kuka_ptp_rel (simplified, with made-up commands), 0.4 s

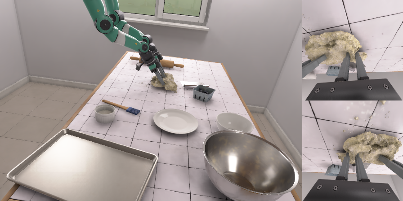R joints -28 18 50 -15 -36 32, 428 -16 935, 55 12 -82, -12 99 6, 16. L joints -13 11 61 -1 -37 8, 429 101 935, 56 -12 -82, 12 99 -6, 15. Torso joints 615. Base. Camera 449 -1204 1436, -6 88 -47, 99 12 9

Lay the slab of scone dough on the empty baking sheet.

R: PTP_REL {A1 -2.94, A2 -5.93, A3 14.89, A4 -8.63, A5 -4.55, A6 10.22}
R: GRIP(12.5)
L: PTP_REL {A1 3.34, A2 -4.61, A3 11.96, A4 8.74, A5 -0.02, A6 -12.84}
L: GRIP(11.4)
